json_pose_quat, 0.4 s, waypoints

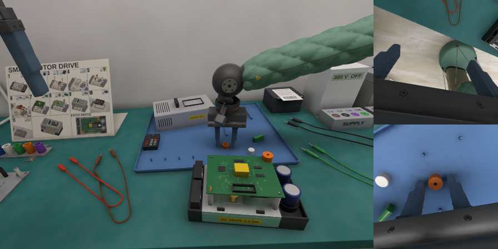R 734 52 874, 0 0 -100, 32 95 0, 37. L 532 445 1183, 0 0 -100, 0 -100 0, 110. Camera 278 228 1251, 84 -10 -53, -16 -98 -7
{"right": {"position": [0.734, 0.052, 0.874], "rotation": [0.001, -0.164, -0.986, -0.001], "gripper": 0.037}, "left": {"position": [0.532, 0.445, 1.183], "rotation": [0.001, 1.000, 0.000, -0.001], "gripper": 0.110}}

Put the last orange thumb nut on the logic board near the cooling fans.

{"right": {"position": [0.734, 0.053, 0.869], "rotation": [-0.001, -0.164, -0.986, -0.003]}, "left": {"position": [0.532, 0.446, 1.183]}}
